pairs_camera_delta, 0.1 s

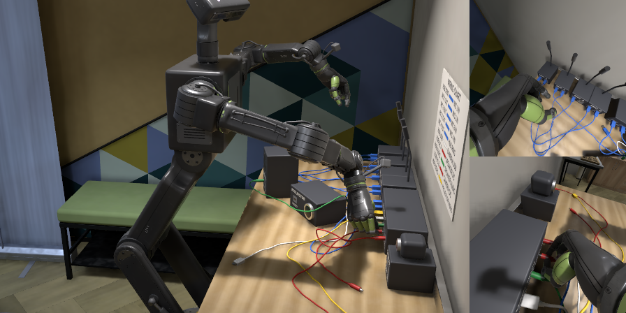R 414 226 1581, 43 86 28, -26 41 -87, 0, tips 17 36 107, 18 56 109, 6 45 62, -10 43 56, -22 42 51. L 392 -194 1964, 19 96 -20, -75 1 -66, 13, tips 15 -27 124, 15 -67 125, 7 -43 74, -10 -40 66, -21 -39 60. Base. Camera 794, 0 -94 -35

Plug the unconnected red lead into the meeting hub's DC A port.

R: position x=+2 y=+3 z=-4 rotation rx=+0.0 ry=+0.1 rz=-0.1 thumb thumb_x=+5 thumb_y=+29 thumb_z=-23 index index_x=+7 index_y=-28 index_z=-24 middle middle_x=+0 middle_y=-1 middle_z=+0 ring ring_x=+0 ring_y=+0 ring_z=+0 little little_x=+1 little_y=-1 little_z=+0 | L: position x=+0 y=+0 z=+0 grip=-1 thumb thumb_x=+0 thumb_y=+1 thumb_z=+0 index index_x=+0 index_y=+0 index_z=+0 middle middle_x=+0 middle_y=+0 middle_z=+0 little little_x=+0 little_y=+0 little_z=+0 | base forward=+0 left=+0 turn_left=+0.0
